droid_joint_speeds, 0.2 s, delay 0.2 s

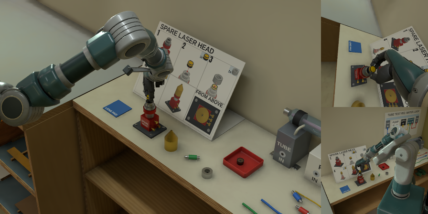R joints -30 131 -14 97 11 20 100, 514 -407 145, 1 0 -100, 91 41 0, 16, tips 15 31 124, 24 63 125, 6 61 125, -10 42 56, -22 42 51. Torso joints 728. Base. Camera -966 -790 1222, 78 18 -59, 24 -97 1

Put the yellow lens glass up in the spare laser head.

[-0.05, -0.03, 0.04, 0.00, 0.00, -0.04, -0.02, 0.98, 0.000, 0.000, 0.000, 0.000, 0.000, 0.000, 0.000, 0.000, 0.000, 0.000, 0.000, 0.000, 0.000, 0.000, 0.000, 0.000, 0.000, 0.000, 0.00]
